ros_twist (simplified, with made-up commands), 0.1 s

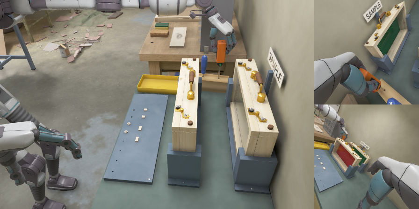R 620 -516 346, 25 15 -96, 84 46 29, 119, tips 21 -14 152, 30 130 154, 6 130 155. L 1064 339 225, 5 6 -100, -87 50 -2, 28, tips 44 -36 151, 25 -90 155, 6 -79 152. Base. Camera 954 -828 783, -16 77 -62, 99 15 -6

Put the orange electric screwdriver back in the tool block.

right_twist: {linear: {x: 0.000, y: 0.000, z: 0.000}, angular: {x: 0.00, y: 0.00, z: 0.00}}
right_gripper: {position: 0.119}
right_thumb: {thumb_x: 0.000, thumb_y: 0.000, thumb_z: 0.000}
right_index: {index_x: 0.000, index_y: 0.000, index_z: 0.000}
right_middle: {middle_x: 0.000, middle_y: 0.000, middle_z: 0.000}
left_twist: {linear: {x: -0.003, y: 0.002, z: -0.023}, angular: {x: 0.00, y: 0.00, z: 0.00}}
left_gripper: {position: 0.013}
left_thumb: {thumb_x: 0.000, thumb_y: 0.000, thumb_z: 0.000}
left_index: {index_x: 0.000, index_y: 0.000, index_z: 0.000}
left_middle: {middle_x: 0.000, middle_y: 0.000, middle_z: 0.000}
cmd_vel: {linear: {x: 0.000, y: 0.000}, angular: {z: 0.00}}
